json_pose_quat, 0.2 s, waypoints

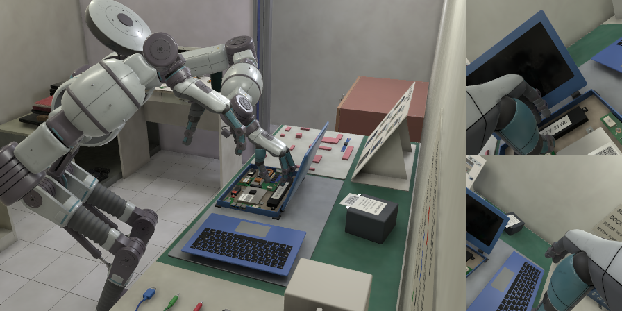R 560 -536 311, 1 0 -100, 97 -25 1, 119, tips 21 -14 152, 30 130 154, 6 130 155. L 716 -252 70, 12 -3 -99, -94 30 -13, 33, tips 21 -31 153, 34 -85 155, 9 -84 154. Base. Camera 717 -1581 754, -9 91 -41, 100 10 -1
{"right": {"position": [0.560, -0.536, 0.311], "rotation": [0.004, 0.789, 0.614, 0.002], "gripper": 0.119, "thumb": [0.021, -0.014, 0.152], "index": [0.030, 0.130, 0.154], "middle": [0.006, 0.130, 0.155]}, "left": {"position": [0.716, -0.252, 0.070], "rotation": [0.041, -0.588, 0.806, -0.049], "gripper": 0.033, "thumb": [0.021, -0.031, 0.153], "index": [0.034, -0.085, 0.155], "middle": [0.009, -0.084, 0.154]}, "base": [0.000, 0.000, 0.000]}

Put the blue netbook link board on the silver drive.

{"left": {"position": [0.683, -0.242, 0.079], "rotation": [0.001, -0.589, 0.808, -0.002], "index": [0.034, -0.084, 0.155]}}
